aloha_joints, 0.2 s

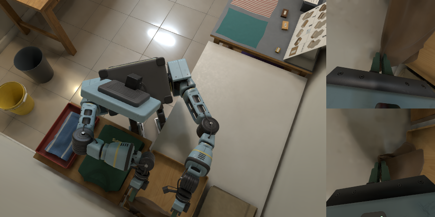R joints 156 11 -110 85 69 -98 16, 651 -131 270, 63 -53 -56, -43 36 -83, 7. L joints 130 15 -74 55 -95 52 -90, 785 31 271, 63 -54 -55, -42 36 -83, 7. Torso joints 297. Base. Camera 746 48 1543, -37 5 -93, 22 98 -4
[2.271, 0.255, -1.284, 0.952, -1.663, 0.902, -1.575, 0.07, 2.721, 0.194, -1.922, 1.481, 1.207, -1.709, 0.277, 0.06, 0.297, 0.000, 0.000, 0.000]

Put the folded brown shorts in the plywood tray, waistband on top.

[2.249, 0.237, -1.290, 0.927, -1.667, 0.882, -1.591, 0.06, 2.693, 0.201, -1.934, 1.490, 1.183, -1.694, 0.296, 0.04, 0.297, 0.000, 0.000, 0.000]
